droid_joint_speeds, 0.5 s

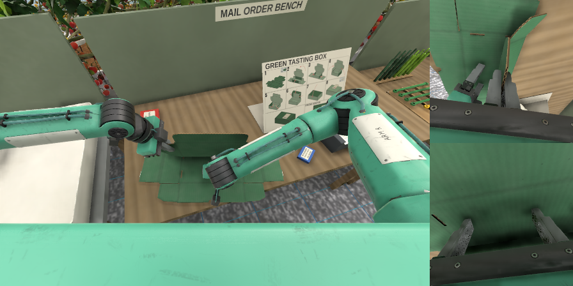R joints 76 17 -115 122 36 -85 116, 427 -16 18, 47 1 -88, -1 100 0, 90. L joints 79 58 -93 133 70 -61 -14, 447 151 149, 21 -36 -91, 97 1 22, 3. Torso joints 638. Base. Head 0 55. Camera 121 1 639, 57 0 -82, 0 -100 0

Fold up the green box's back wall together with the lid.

[0.00, 0.00, 0.00, 0.00, 0.00, 0.00, 0.00, 0.18, 0.06, -0.01, 0.04, -0.04, 0.11, -0.04, -0.04, 1.00, -0.001, 0.000, 0.000, 0.000, 0.00, 0.00]
